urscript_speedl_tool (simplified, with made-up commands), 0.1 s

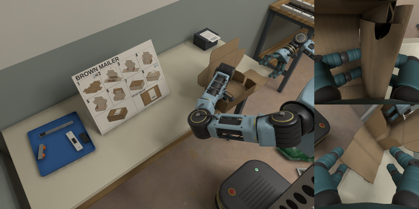R 591 855 987, -72 51 -47, -67 -68 29, 80, tips 18 -48 131, 19 48 131, -19 49 132, -19 -48 132. L 267 923 783, -12 99 -9, -78 -15 -61, 4, tips 19 7 108, 19 -13 107, -19 -14 108, -19 6 108. Base. Camera 1720, -1 75 66, 100 2 0

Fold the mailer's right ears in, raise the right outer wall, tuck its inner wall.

right: speedl(in_tool([-0.017, -0.116, -0.032, 0.02, -0.03, -0.63]), a=5)
right: rq_move(71)
right: set_thumb([0.000, 0.000, 0.000])
right: set_index([0.000, 0.000, 0.000])
right: set_middle([0.000, 0.000, 0.000])
right: set_ring([0.000, 0.000, 0.000])
left: speedl(in_tool([0.000, 0.000, 0.000, 0.00, 0.00, 0.00]), a=5)
left: rq_move(255)
left: set_thumb([0.000, 0.000, 0.000])
left: set_index([0.000, 0.000, 0.000])
left: set_middle([0.000, 0.000, 0.000])
left: set_ring([0.000, 0.000, 0.000])
set_base([0.000, 0.000, 0.00])
